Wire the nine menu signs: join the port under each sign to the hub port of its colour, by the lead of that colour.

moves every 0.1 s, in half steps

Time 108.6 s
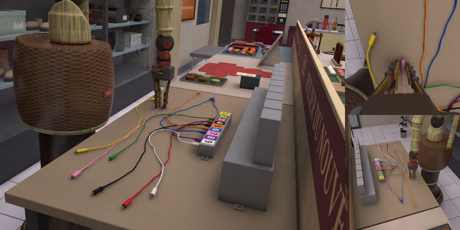C520 R493618611500600500592500461018e473446606

hold
hold
hold
R499498498
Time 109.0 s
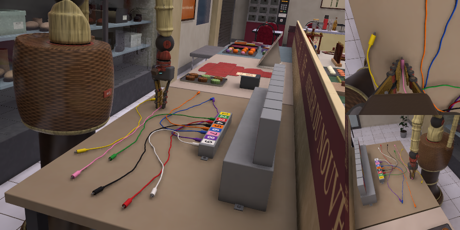C520 R493618611500600500592500461011e473446606

hold
hold
hold
hold
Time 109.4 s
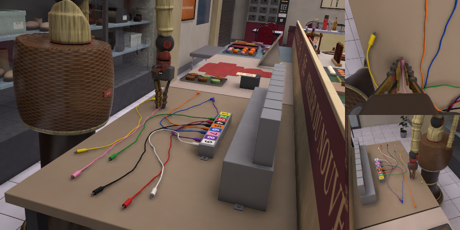C520 R493618611500600500592500461010e473446606

R498494497502502499500
R500488493502504499500
R503472483500508500500
R506454471500514500500
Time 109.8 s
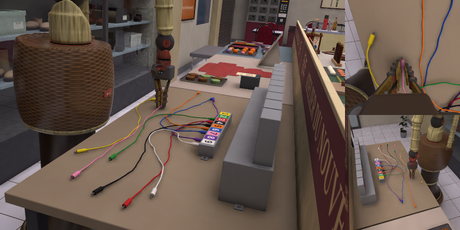C520 R493616610500600500591500458010e472444604

R514434451500522500500
R520426432500532500500
R529442407498544501500
R535470388498554501500
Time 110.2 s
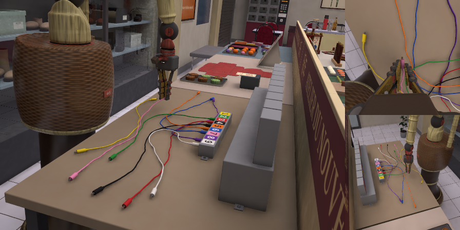C520 R498603596501600501579500439010e467433592

R542490376498560501500
R542496374498562501500
R540498370498564501500
R540496370497564500500
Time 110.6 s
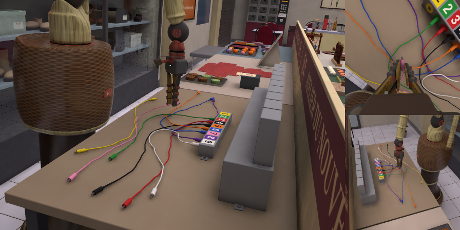C520 R507602570500600502545502411010e470434574

R540496370497564500500
R541498372497562500500
R541498372497562500500
R538502379497560500500
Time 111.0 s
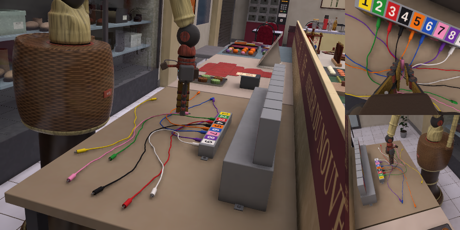C520 R515602543500600501500501400010e471438558

R537514394497552500500
R533530412497540500500
R528544443497526500500
R519548472497514500500
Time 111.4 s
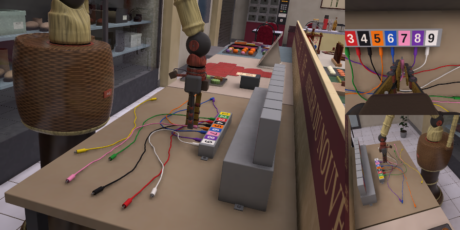C520 R523608525500600501471501404010e475447547

R510536490
R505516496
R500504500
hold
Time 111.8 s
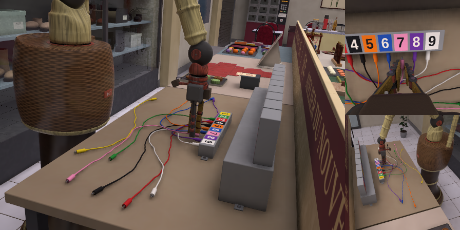C520 R525613523500600500469500405010e478451546

R498498501
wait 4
R498496501
hold
hold
hold
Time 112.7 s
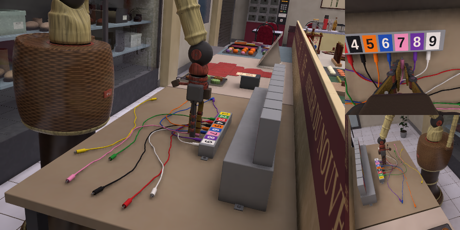C520 R525613523500600500469500405010e478452546

R504498499
R508498497
R512496496
R511496495
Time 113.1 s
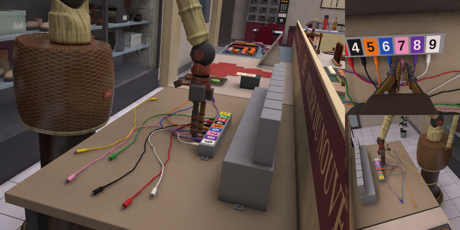C520 R527613523500600500469500405010e479452546

R511496495
R511496495
R512496496
R515496497
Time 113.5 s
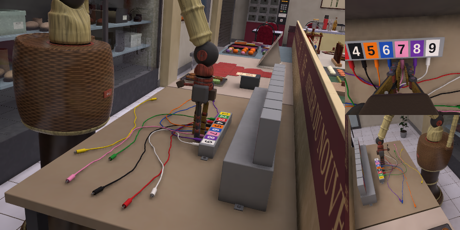C520 R529613522499600500469500405010e480453545

R520494493
R526492491
R532490489
R538488488
